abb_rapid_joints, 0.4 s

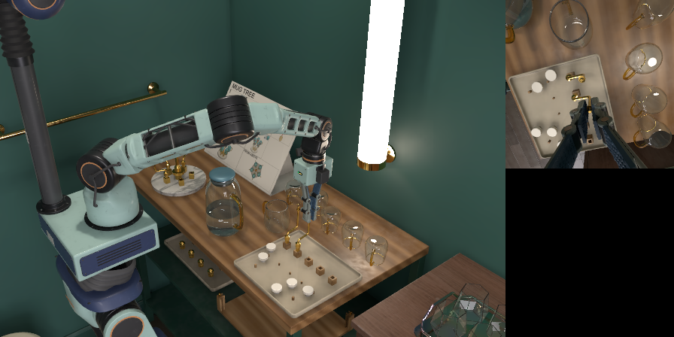R joints 56 61 59 89 -57 66 -74, 540 -190 939, -4 0 -100, 100 1 -4, 9. Torso joints 424. Base. Camera -392 -1197 1894, 51 70 -51, 80 -59 -2
MoveAbsJ [56.5,61.4,59.3,89.1,-56.8,66.1,-74.1], vmax, fine, tool0;
g_MoveTo 8.6;
Set_torso [424.5];
Set_base [0.0,0.0,0.0];

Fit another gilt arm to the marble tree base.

MoveAbsJ [57.6,55.7,64.2,86.7,-51.6,73.1,-75.3], vmax, fine, tool0;
g_MoveTo 0.0;
Set_torso [423.6];
